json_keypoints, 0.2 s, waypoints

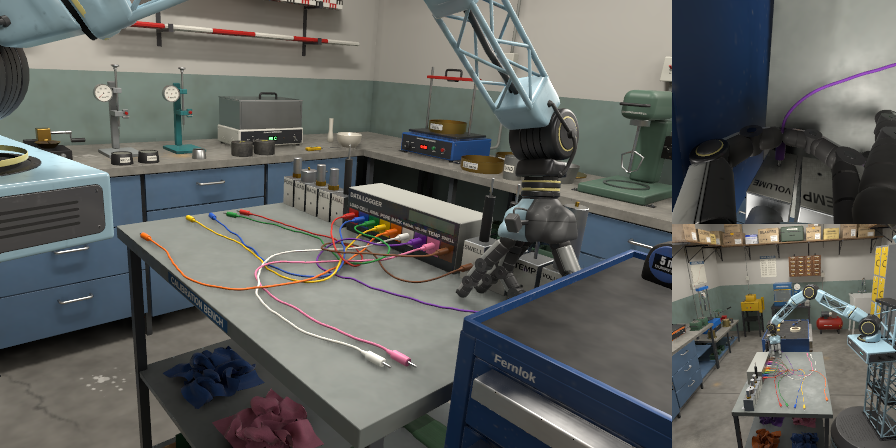R 713 -446 881, -17 -17 -97, 13 97 -19, 0, tips 0 -14 158, 30 118 162, 0 8 160, -30 120 161. Base. Camera -106 -686 1242, 74 61 -29, 65 -76 6
{"arm": {"points": [732.9, -425.1, 997.9, 711.5, -455.4, 883.4, 714.1, -435.9, 879.5], "thumb": [0.0, -14.0, 158.1], "index": [30.3, 118.4, 162.2], "middle": [0.0, 7.9, 160.4], "ring": [-30.3, 119.9, 161.3]}, "base": [0.0, 0.0, 0.000]}

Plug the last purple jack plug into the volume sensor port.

{"arm": {"points": [720.7, -422.9, 1000.5, 714.8, -456.5, 885.1, 716.6, -437.0, 881.0], "thumb": [0.0, -12.7, 157.2], "index": [30.3, 117.8, 162.6], "middle": [0.0, 5.4, 158.9], "ring": [-30.3, 121.4, 160.4]}, "base": [0.1, 0.0, 0.000]}
